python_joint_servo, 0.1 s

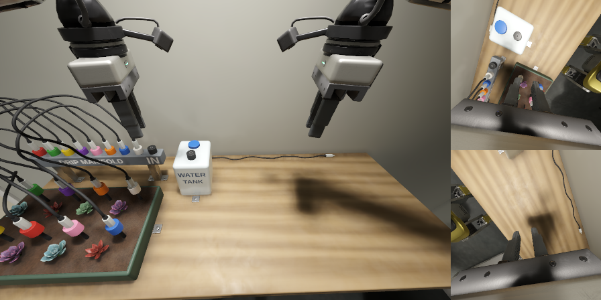R joints 122 44 -95 107 -62 100 -11, 383 -170 283, 0 1 -100, 97 -26 -1, 24. L joints 121 45 -94 107 -63 100 -11, 382 171 282, 1 -2 -100, -97 -25 0, 24. Torso joints 418. Base. Head 0 40. Camera 125 0 440, 77 0 -64, 0 -100 0
right.servo_j([2.132, 0.776, -1.652, 1.859, -1.089, 1.749, -0.196])
right.gripper.move(0.024)
left.servo_j([2.120, 0.788, -1.636, 1.874, -1.098, 1.744, -0.194])
left.gripper.move(0.024)
torso.move(0.418)
base.move(0.000, 0.000, 0.000)
head.move(0.002, 0.699)

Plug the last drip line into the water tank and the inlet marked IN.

right.servo_j([2.132, 0.776, -1.652, 1.859, -1.089, 1.750, -0.196])
left.servo_j([2.120, 0.790, -1.636, 1.876, -1.099, 1.744, -0.194])
left.gripper.move(0.025)
base.move(0.000, 0.000, -0.113)
head.move(0.003, 0.700)
